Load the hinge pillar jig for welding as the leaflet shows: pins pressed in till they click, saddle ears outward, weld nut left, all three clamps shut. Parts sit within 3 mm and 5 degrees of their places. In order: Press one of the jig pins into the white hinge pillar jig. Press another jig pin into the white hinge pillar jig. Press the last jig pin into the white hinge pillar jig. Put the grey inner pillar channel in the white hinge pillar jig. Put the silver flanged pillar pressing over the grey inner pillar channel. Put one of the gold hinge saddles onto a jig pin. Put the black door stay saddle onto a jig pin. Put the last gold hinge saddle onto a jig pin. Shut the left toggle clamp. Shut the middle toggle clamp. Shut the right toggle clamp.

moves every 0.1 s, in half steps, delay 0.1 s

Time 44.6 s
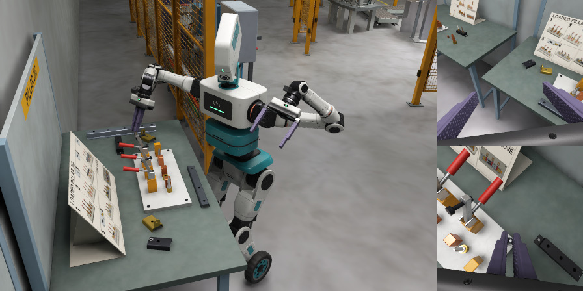C529 R400741714473590466421499562011e409695810 L550697616445560441419481556128e637708678

R581504437499492498500
R580504433500492500500e471466415
R577504428500492500500e476462403
R572504424500492500500e481468396
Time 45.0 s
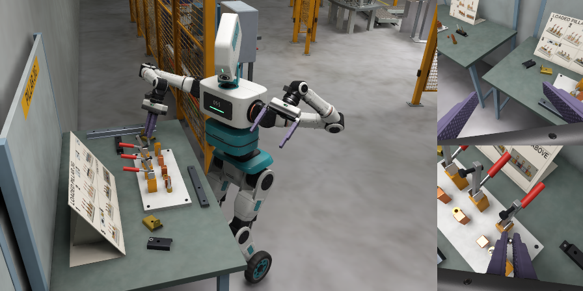C529 R416742702474590465418499558011e404690797 L550697616446560441419481556128e637708678

R566504420499492498500e489474394
R558502415497492499500e498478394
R553504409497492499500e505484394
R543506405499492498500e512490397
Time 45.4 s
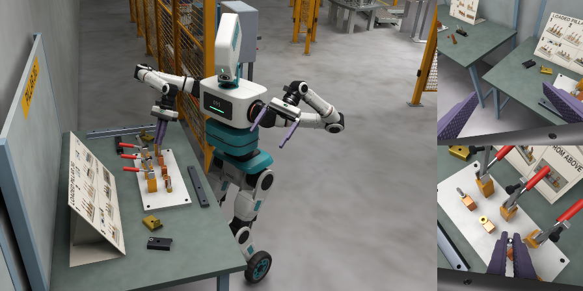C529 R430743684476590463415499553011e402683773 L550697616446560441419481556128e637708678

R535514407500492500500
R526538419498494501500
R518562437497496499500
R510564465497496499500
